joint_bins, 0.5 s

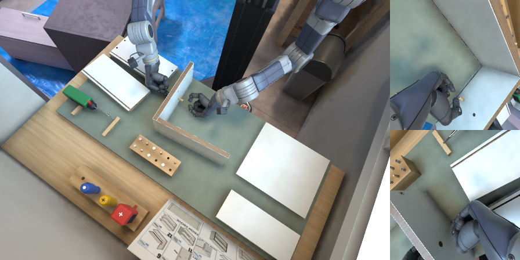R joints 98 48 -116 108 60 -62 101, 370 -173 72, 9 86 -50, 28 -50 -82, 0, tips 21 44 80, 18 48 124, 6 44 74, -10 40 67, -22 39 60. L joints -1 2 -27 95 32 -69 99, 379 -88 75, -6 -97 -25, -35 -22 91, 6, tips 17 -32 106, 18 -63 108, 6 -44 73, -10 -40 65, -21 -39 59. Torso joints 681. Base. Camera 762 39 840, -35 -7 -93, -38 92 7

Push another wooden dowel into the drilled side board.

128 128 128 128 128 128 128 0 128 128 128 128 128 128 128 128 128 128 128 128 128 128 128 133 127 133 137 130 116 123 17 128 128 128 128 129 128 128 128 128 128 128 129 128 128 129 128 128 128 128
